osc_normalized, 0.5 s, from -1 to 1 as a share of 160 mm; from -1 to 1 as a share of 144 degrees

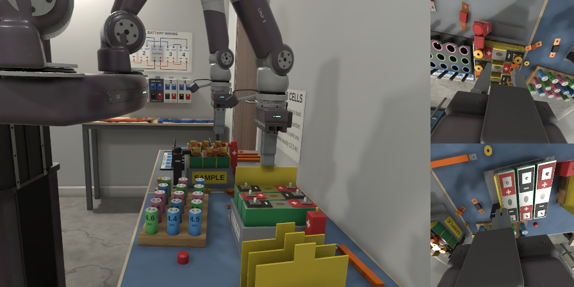R 448 34 163, 0 0 -100, 16 -99 0, 2. L 321 338 179, 0 0 -100, 16 -99 0, 46. Base. Camera 360 -661 349, -5 98 -21, 100 6 3

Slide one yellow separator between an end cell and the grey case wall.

[0.004, -0.001, -0.083, 0.000, 0.000, 0.000, 1.00, 0.000, 0.000, 0.000, 0.000, 0.000, 0.000, 0.03, 0.000, 0.000, 0.000]
